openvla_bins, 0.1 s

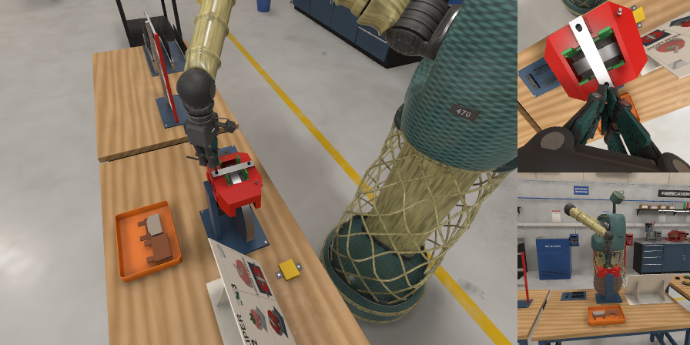R -144 -35 826, 0 69 73, -33 69 -65, 4. Base. Camera 944, 1 -69 -72

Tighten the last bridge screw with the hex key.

128 128 129 128 128 128 0 128 128 128
